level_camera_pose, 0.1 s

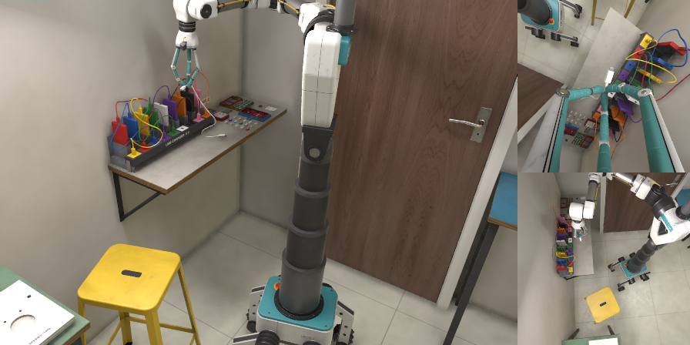R -249 596 1609, -5 100 4, -85 -6 53, 4, tips 0 -6 200, 8 5 199, -7 5 200. Base. Camera 1737, 2 52 85, 100 -4 0
R438649652495600504415494553004t500500500i500500500m500500500 B500500500

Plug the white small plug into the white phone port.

R438650651494600503415493553000t500506498i495496498m507494497
